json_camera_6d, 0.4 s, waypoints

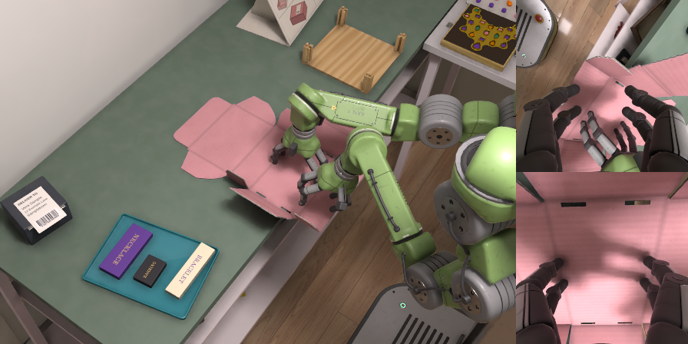R 108 -12 1702, -3 60 80, 81 48 -33, 115, tips 19 -63 147, 18 68 146, -18 68 146, -18 -63 147. L 148 65 1561, -33 46 82, -94 -21 -26, 65, tips 18 40 147, 18 -40 147, -18 -40 147, -18 40 147. Base. Camera 1365, 3 -60 -80
{"right": {"position": [0.108, -0.012, 1.702], "rotation": [0.582, -0.641, 0.501, 0.813, 0.481, -0.328], "gripper": 0.115, "thumb": [0.019, -0.063, 0.147], "index": [0.018, 0.068, 0.146], "middle": [-0.018, 0.068, 0.146], "ring": [-0.018, -0.063, 0.147]}, "left": {"position": [0.148, 0.065, 1.561], "rotation": [-0.051, 0.861, -0.505, -0.944, -0.207, -0.259], "gripper": 0.065, "thumb": [0.018, 0.040, 0.147], "index": [0.018, -0.040, 0.147], "middle": [-0.018, -0.040, 0.147], "ring": [-0.018, 0.040, 0.147]}, "base": [0.000, 0.000, 0.000]}

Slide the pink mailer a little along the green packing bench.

{"right": {"position": [0.088, -0.020, 1.719], "rotation": [0.581, -0.639, 0.504, 0.813, 0.481, -0.328], "gripper": 0.114, "thumb": [0.018, -0.066, 0.147], "index": [0.018, 0.064, 0.148], "middle": [-0.018, 0.063, 0.148], "ring": [-0.018, -0.066, 0.147]}, "left": {"position": [0.146, 0.071, 1.602], "rotation": [-0.517, 0.687, -0.511, -0.730, -0.666, -0.157], "gripper": 0.065, "thumb": [0.018, 0.040, 0.147], "index": [0.018, -0.040, 0.147], "middle": [-0.018, -0.040, 0.147], "ring": [-0.018, 0.041, 0.147]}, "base": [0.000, 0.000, 0.000]}
